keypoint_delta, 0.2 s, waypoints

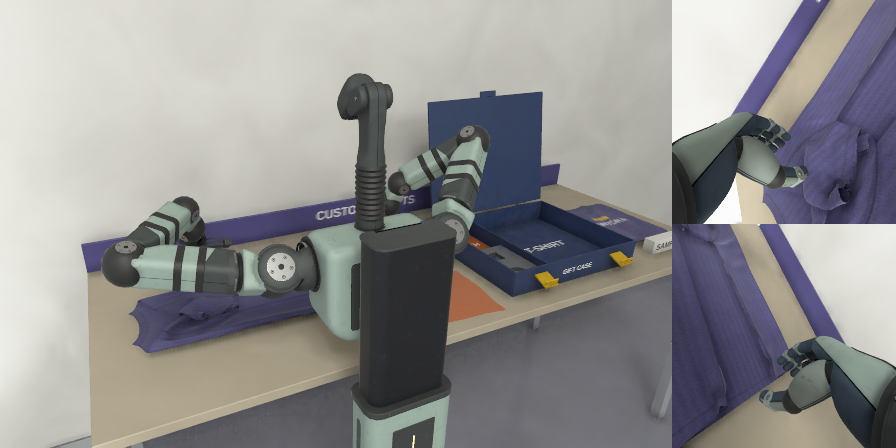R 62 702 1412, -1 100 -1, -76 0 65, 41, tips 13 13 104, 18 66 105, 4 66 105, -10 66 102. L -371 678 1237, 1 100 -1, 25 -1 -97, 40, tips 13 -13 104, 18 -66 105, 3 -66 105, -10 -66 102. Base. Camera 813, 0 40 92, 100 1 0

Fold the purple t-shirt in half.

R501500498505501499496501502t500500500i500500500m500499500r500500500 L505501508500500494502500504t500501500i500500500m500500500r500500500 B500500500
